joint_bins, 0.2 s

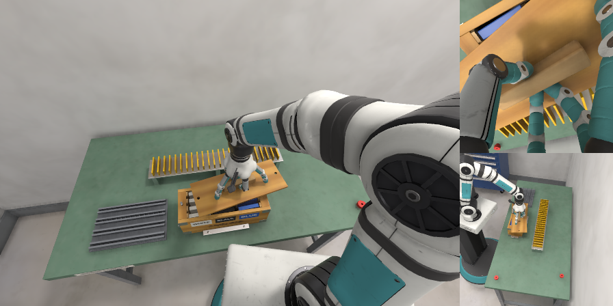R joints -33 5 129 0 46 6, 384 207 196, -1 -1 -100, 89 45 -1, 18, tips 0 -19 146, 89 -29 145, 9 13 146, -9 13 147, -89 -29 145. Torso joints 667. Base. Camera 16 196 826, 61 7 -79, 12 -99 0

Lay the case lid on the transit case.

105 127 129 128 127 178 5 128 129 127 128 128 128 128 128 128 127 128 128 128 128 128 128 128 128 128
